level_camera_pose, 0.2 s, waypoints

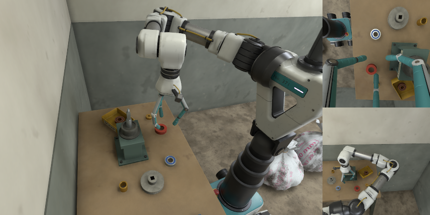R 44 499 526, 0 100 1, -98 -1 18, 59, tips 0 -36 199, 31 18 199, -31 18 199. Camera 648, 4 63 77, 100 -6 0
R511625382500600501402499518059t500500500i500500500m500500500

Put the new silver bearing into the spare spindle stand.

R518647362500600500402500518059
